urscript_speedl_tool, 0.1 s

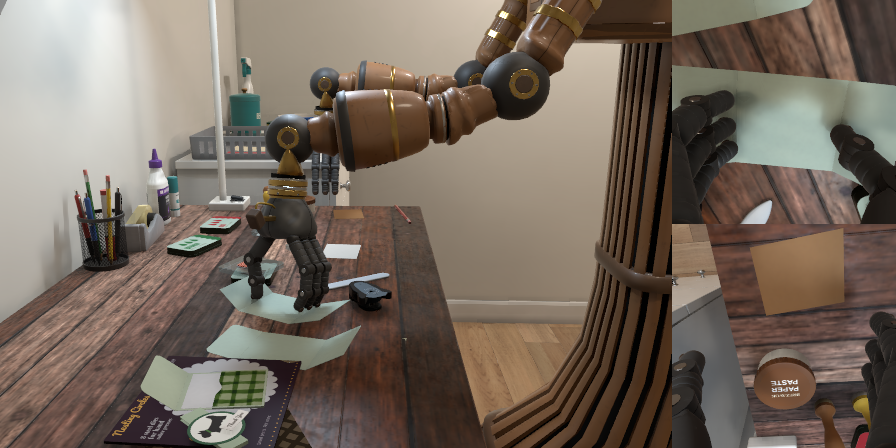R -23 296 1476, 0 100 0, -6 0 -100, 126, tips 0 -75 145, 23 74 147, 0 74 147, -23 74 147. L -85 349 879, -7 98 -20, -86 5 51, 77, tips 0 48 145, 23 -47 147, 0 -47 147, -23 -46 147. Camera 372, 0 26 96, 100 1 0

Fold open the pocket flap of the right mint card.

speedl(in_tool([0.004, -0.028, -0.006, 0.00, 0.00, 0.03]), a=5) # right
rq_move(0) # right
set_thumb([0.000, 0.000, 0.000]) # right
set_index([0.000, 0.000, 0.000]) # right
set_middle([0.000, 0.000, 0.000]) # right
set_ring([0.000, 0.000, 0.000]) # right
speedl(in_tool([-0.022, 0.040, 0.020, -0.01, 0.00, 0.06]), a=5) # left
rq_move(26) # left
set_thumb([0.000, 0.039, 0.000]) # left
set_index([0.000, -0.059, 0.000]) # left
set_middle([0.000, -0.059, 0.000]) # left
set_ring([0.000, -0.075, 0.000]) # left
